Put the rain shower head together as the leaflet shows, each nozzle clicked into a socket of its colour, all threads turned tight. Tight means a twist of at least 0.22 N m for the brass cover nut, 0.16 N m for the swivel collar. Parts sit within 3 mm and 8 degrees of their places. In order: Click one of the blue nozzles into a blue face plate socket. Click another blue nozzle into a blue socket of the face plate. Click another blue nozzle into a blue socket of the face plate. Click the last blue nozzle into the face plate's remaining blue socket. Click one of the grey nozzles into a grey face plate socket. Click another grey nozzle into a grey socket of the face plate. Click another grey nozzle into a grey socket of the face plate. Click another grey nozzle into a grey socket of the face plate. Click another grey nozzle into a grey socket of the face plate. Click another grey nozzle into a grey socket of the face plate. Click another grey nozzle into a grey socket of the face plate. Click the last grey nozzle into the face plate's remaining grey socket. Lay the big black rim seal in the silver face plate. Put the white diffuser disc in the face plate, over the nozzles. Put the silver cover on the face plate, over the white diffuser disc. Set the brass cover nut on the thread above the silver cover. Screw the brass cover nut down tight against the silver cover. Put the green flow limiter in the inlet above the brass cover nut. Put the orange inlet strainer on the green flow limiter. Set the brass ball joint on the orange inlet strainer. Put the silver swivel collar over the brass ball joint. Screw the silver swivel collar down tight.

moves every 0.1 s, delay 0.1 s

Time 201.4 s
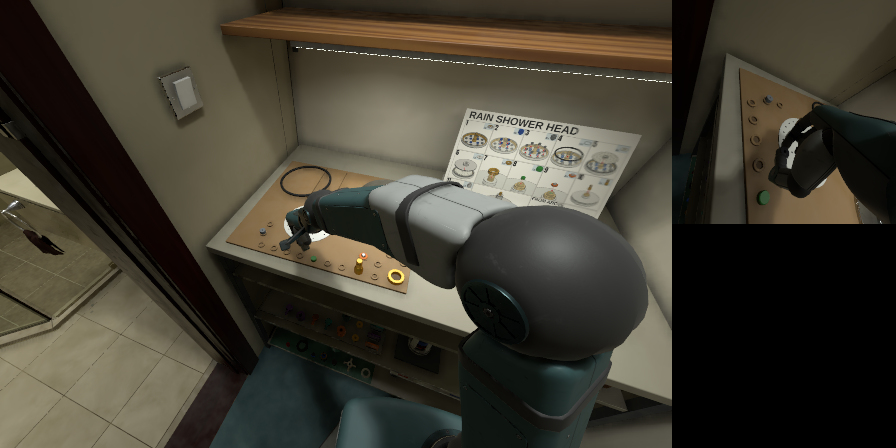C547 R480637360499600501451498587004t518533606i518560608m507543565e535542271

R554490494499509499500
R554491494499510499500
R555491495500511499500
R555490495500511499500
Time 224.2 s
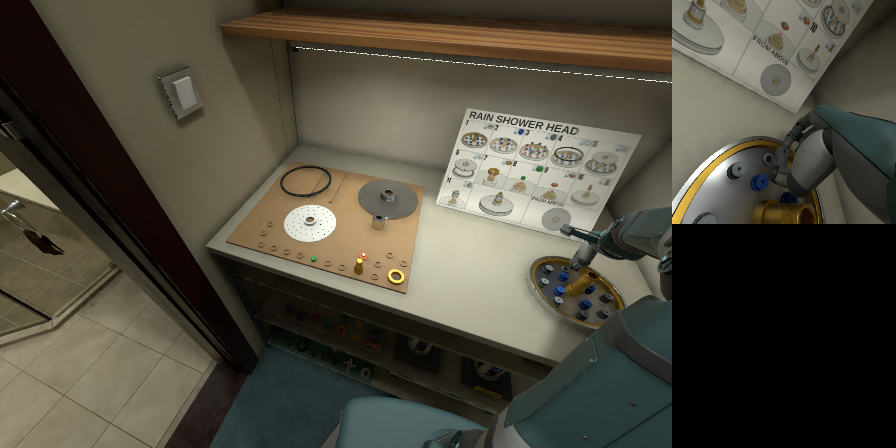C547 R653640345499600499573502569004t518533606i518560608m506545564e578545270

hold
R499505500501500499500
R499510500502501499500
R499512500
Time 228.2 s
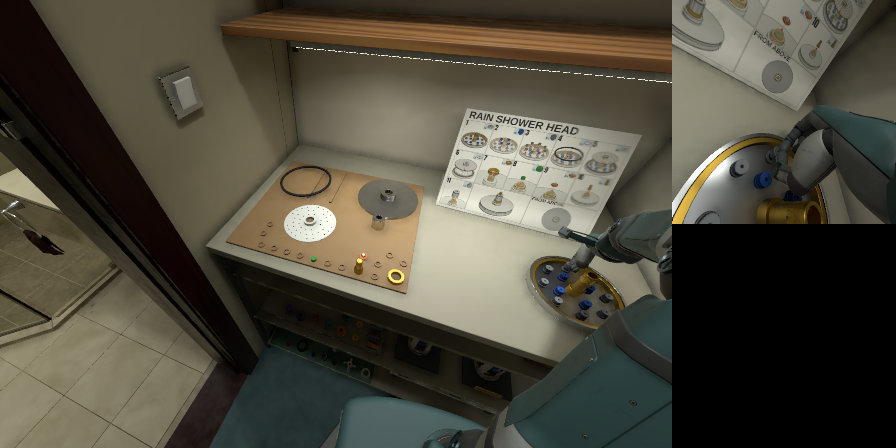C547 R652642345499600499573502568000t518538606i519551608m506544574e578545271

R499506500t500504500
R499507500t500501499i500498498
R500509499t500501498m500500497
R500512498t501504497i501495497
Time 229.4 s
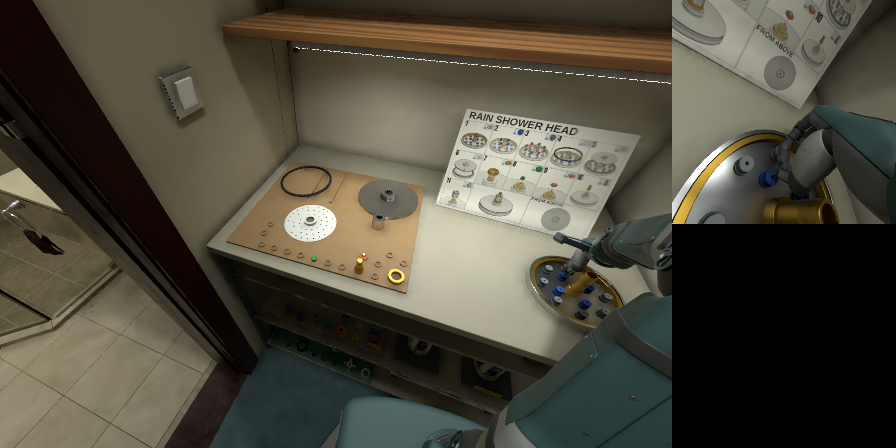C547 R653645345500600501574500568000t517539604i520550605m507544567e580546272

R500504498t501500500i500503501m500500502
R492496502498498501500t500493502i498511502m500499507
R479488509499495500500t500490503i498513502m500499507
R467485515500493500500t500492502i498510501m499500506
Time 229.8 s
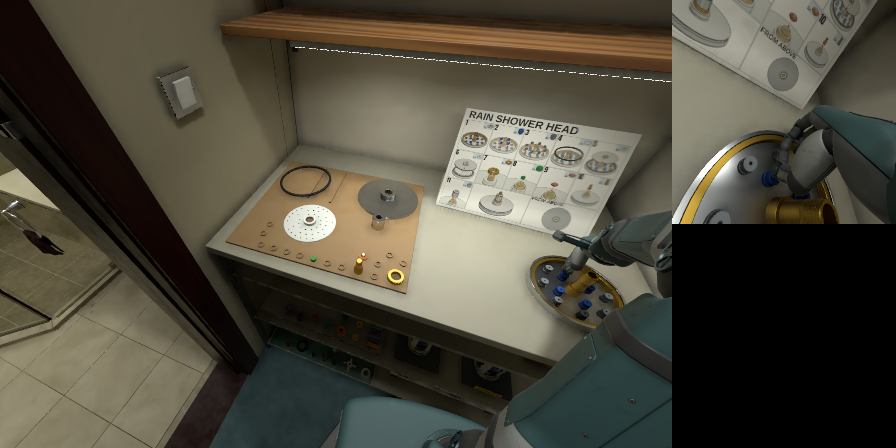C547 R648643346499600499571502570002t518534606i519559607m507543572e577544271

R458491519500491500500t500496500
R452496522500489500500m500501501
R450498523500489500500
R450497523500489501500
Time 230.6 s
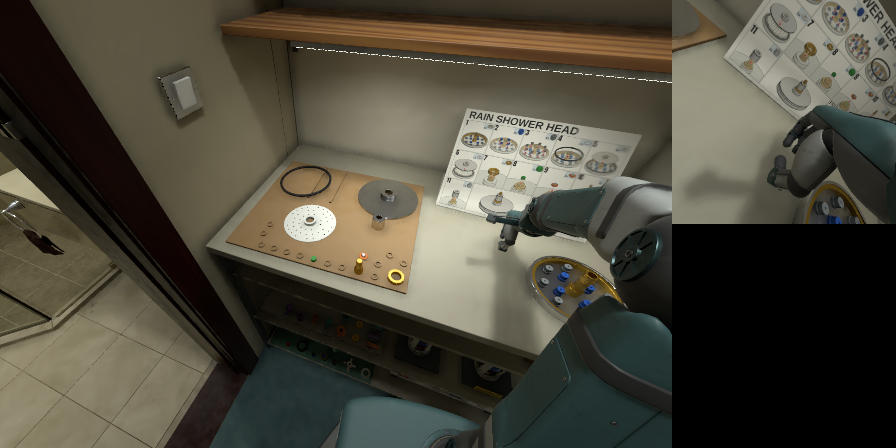C547 R611639363499600498547502588008t518530606i518564608m506544574e565541270

R449498524500489501500
R448498523500488500500
R448498523500488500500
R448497524500489501500
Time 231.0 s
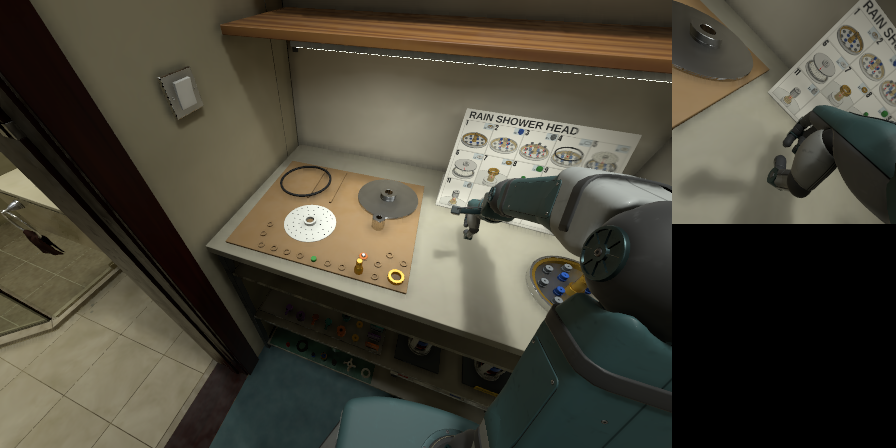C547 R587638374500600497529503596008t518530606i518564608m506544574e560541273

R448498524500489501500
R448498523500489501500
R449498523500489500500
R449497523500490500500
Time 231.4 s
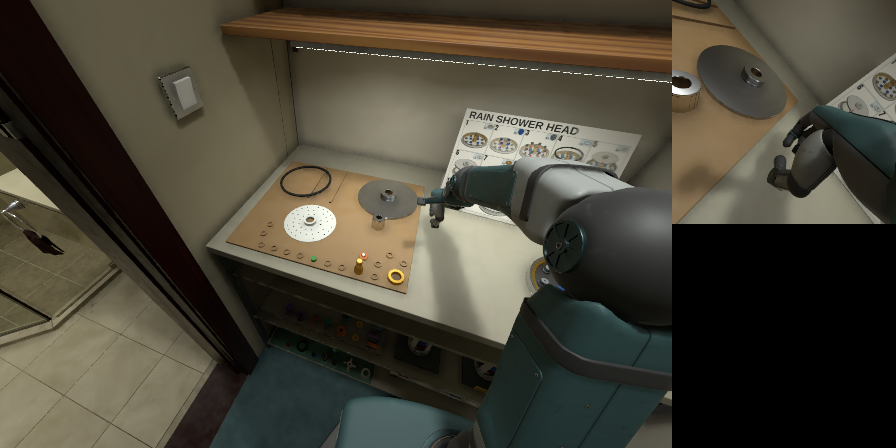C547 R566637383500600497513503599008t518530606i518564608m506544574e555543278

R448497522500490501500
R448497522500490501500
R449498522500490500500
R449498523500491500500
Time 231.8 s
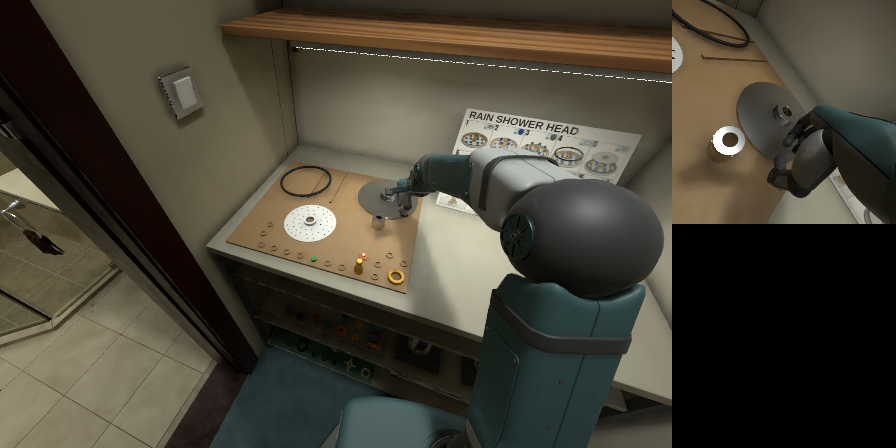C547 R547636392500600496499504600008t518530606i518564608m506544574e552545284

R449498522500491501500
R449498522500492501500
R449497522500492500500
R449497522500492500500
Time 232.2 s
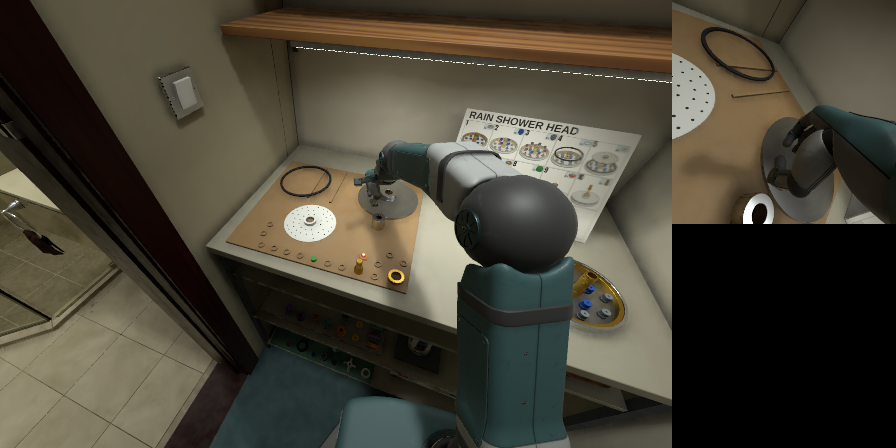C547 R526635402501600495486505599008t518530606i518564608m506544574e545551292

R450498521501492500500
R450498521501493500500
R450498521500493500500
R453498520500494500500
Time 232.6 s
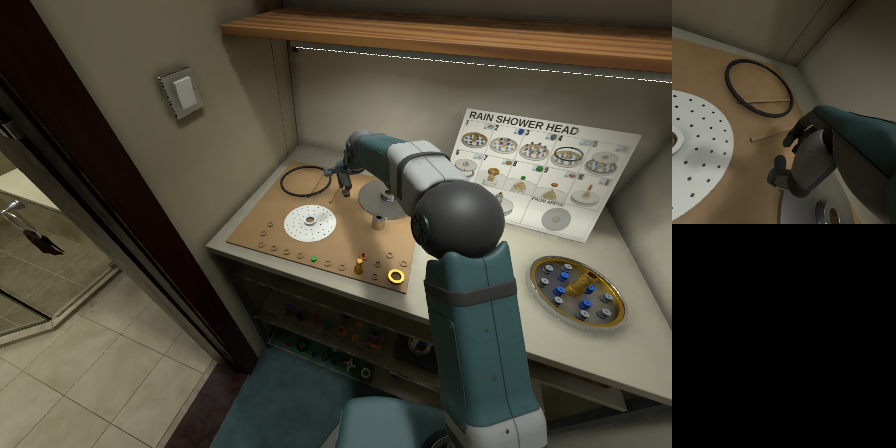C547 R504634411502600495475505597008t518530606i518564608m506544574e537559302

R457498518500495501500
R467500514501496501500
R479504509501497500500
R489504504
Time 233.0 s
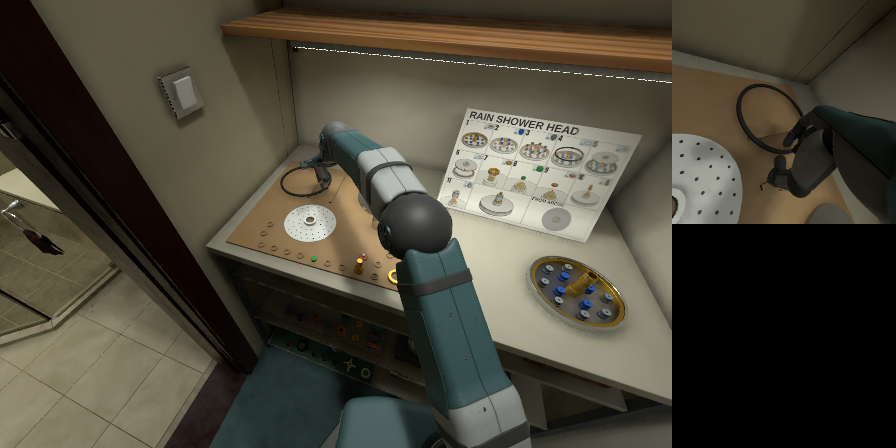C547 R489634418502600495468505595008t518530606i518564608m506544574e529571310

hold
hold
hold
hold
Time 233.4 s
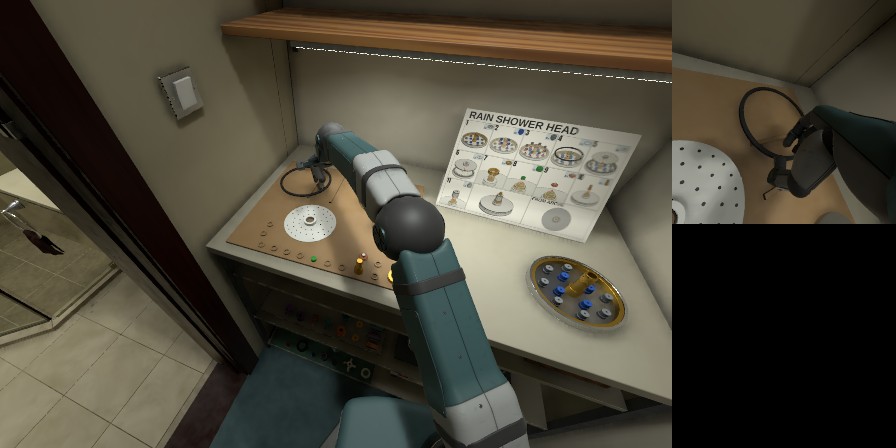C547 R487635419502600495467505594008t518530606i518564608m506544574e528573312

hold
hold
hold
hold
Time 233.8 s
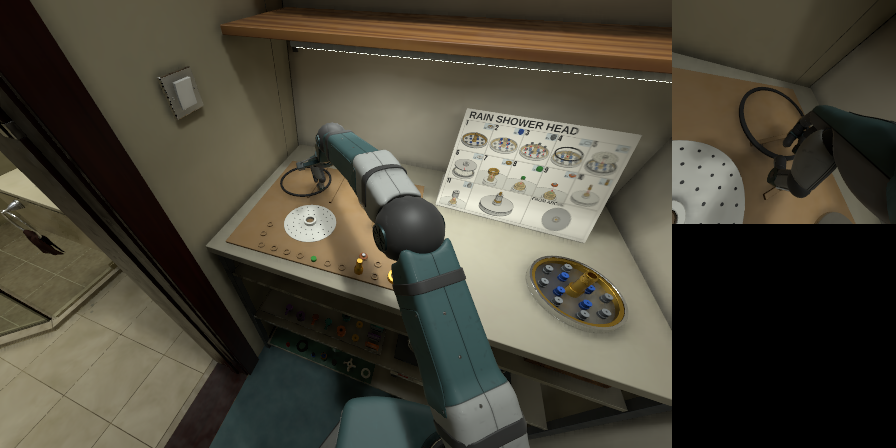C547 R487635419502600495467505594008t518530606i518564608m506544574e528573312

hold
R497506500
R494513499500499500500
R492519499
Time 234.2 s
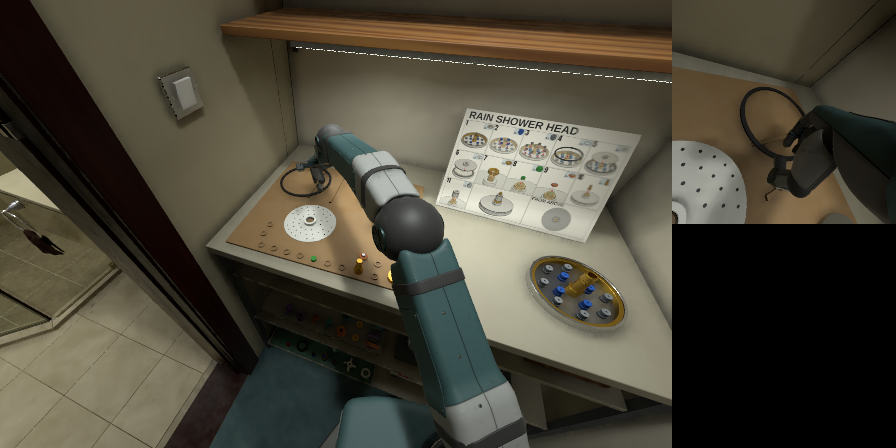C547 R486636419502600495467505594008t518530606i518564608m506544574e528574312

R492522499500499500500
R495519499
R498514499
R499508500
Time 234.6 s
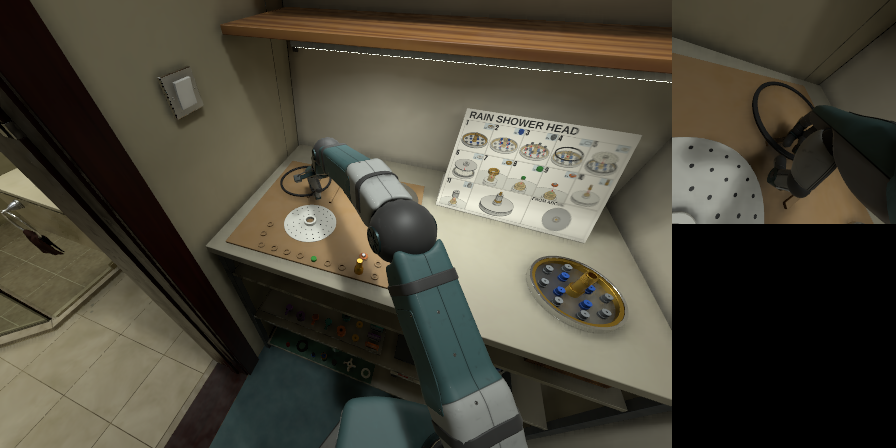C547 R483645418502600495466505594008t518530606i518564608m506544574e526576313

hold
R500500500
hold
Rt500505500i501495500
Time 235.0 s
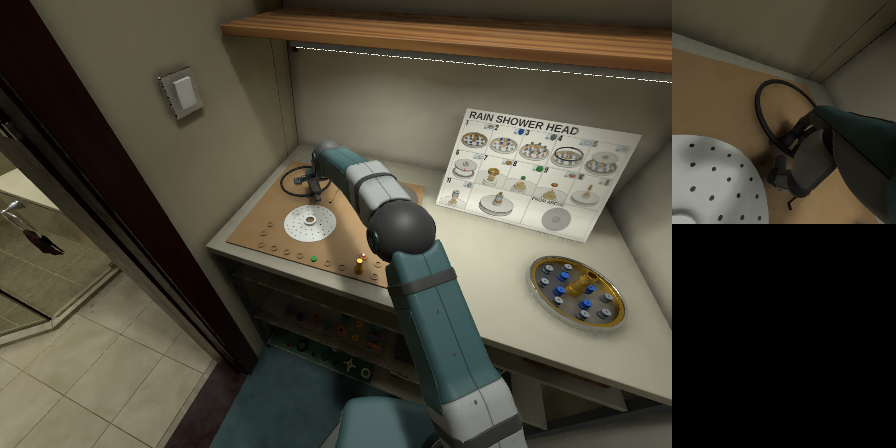C547 R483646418502600495466505594008t518530606i518564607m506544574e526576313

hold
hold
Ri500495500
Rt500501500i500495500
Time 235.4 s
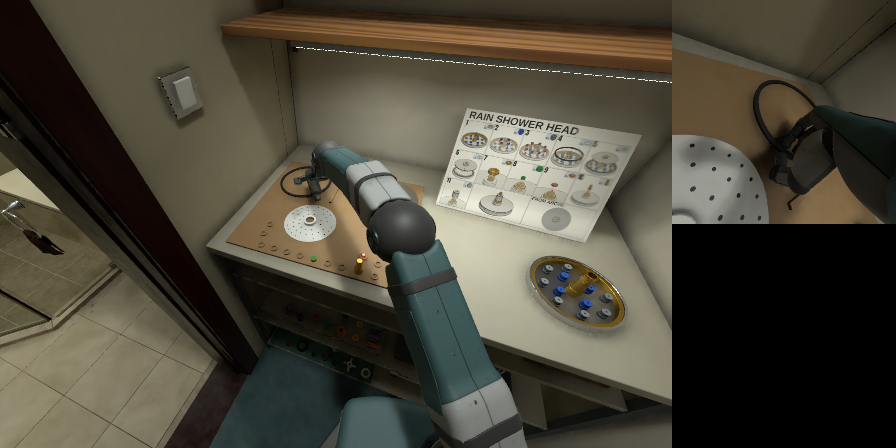C547 R483646418502600495466505594001t518535606i519559608m506544574e526576313

Rt500501500i500495500
Rt500502500i501495500
Rt500501499i500498499
Rt501507496i502493495m500500497
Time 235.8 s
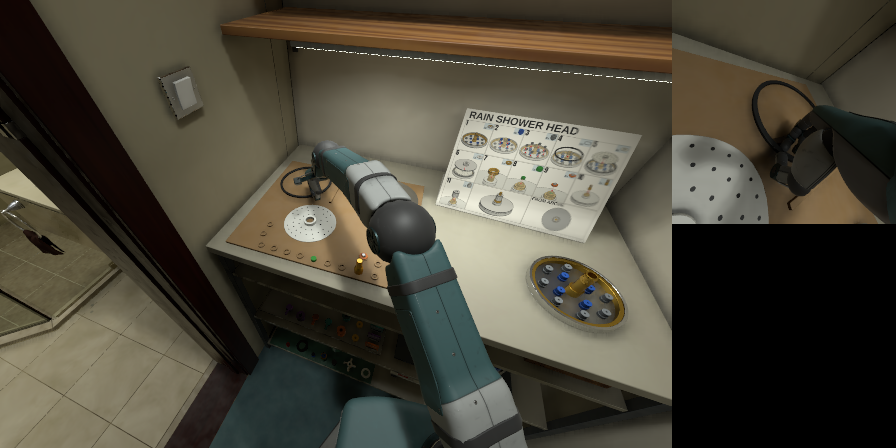C547 R483646418502600495466505594000t518536607i519555609m507544574e526576313

Rt502513492i503488491
Rt502514492i503487491m500500497
Rt502515491i503486491m500500497
Rt502514492m500500497
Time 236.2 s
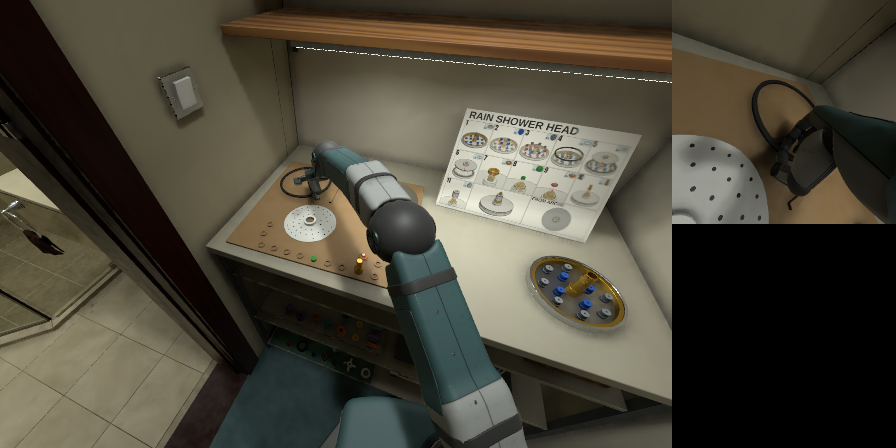C547 R483646418502600495466505594000t518537605i519553607m507544571e526576313

Ri503487492m500500497
Rm500500497
hold
R500498500m500500497
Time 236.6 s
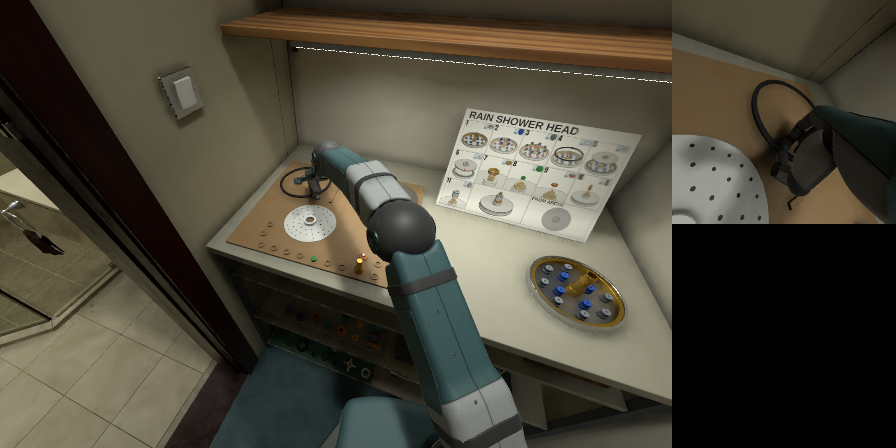C547 R483646418502600495466505594000t518537605i519553607m507544567e526576313

R500493500
R500487501501500500500
R499477502503500501500m500501498
R499469503504500502500
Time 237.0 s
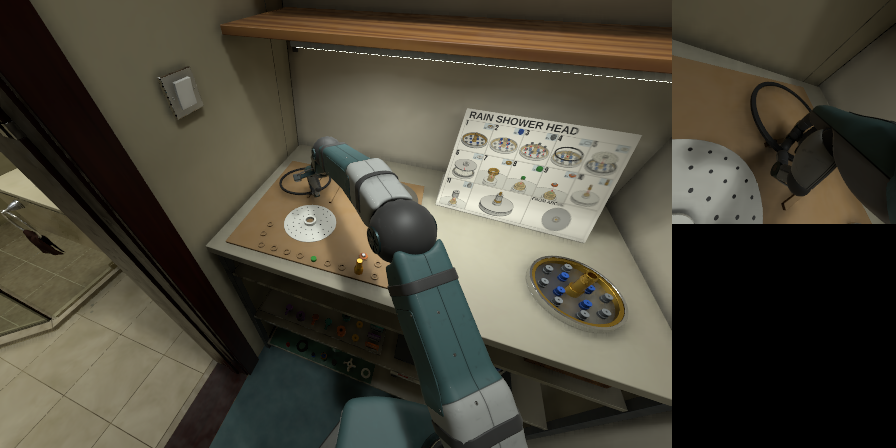C547 R483640419501600497466503594000t518538605i519553607m507544564e526575312

R499465503504500502500
R499465503504500501500
R499466503504500501500
R499469503504500502500t501513494
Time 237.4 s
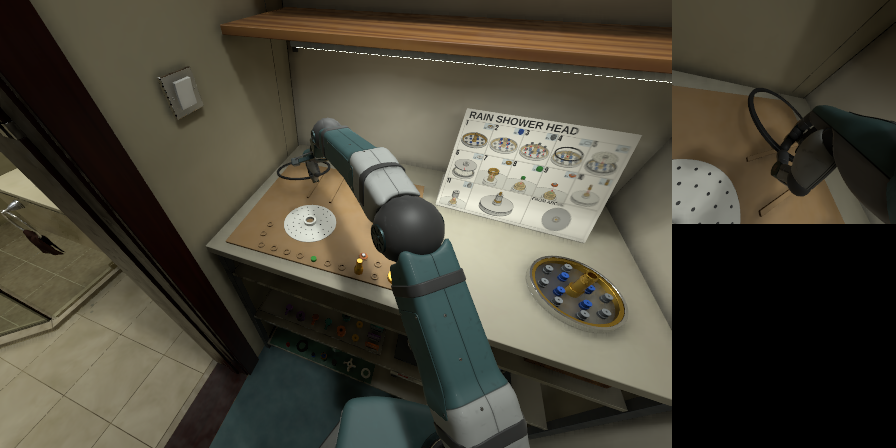C547 R483627420499600502465497594000t518538604i519553608m507545563e527572310

R499478502503500501500
R500486501
R500492501501500500500
hold
